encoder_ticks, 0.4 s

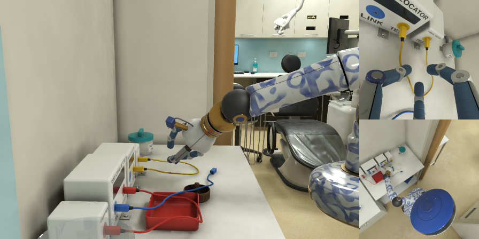R joints -85 60 -72 103 14 27 123, 595 178 986, 66 -44 -61, -23 -89 39, 31, tips 0 -24 147, 21 12 146, -20 12 147. Torso joints 526. Base. Camera 384 1070 1269, 21 -96 -20, -98 -22 0
1080,2734,1229,3214,2203,2359,3446,31,0,-24,147,21,12,146,-20,12,147,526,0,0,2048

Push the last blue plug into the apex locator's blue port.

1103,2793,1197,3112,2228,2584,3561,32,0,-24,147,21,12,146,-21,12,147,526,0,0,2048
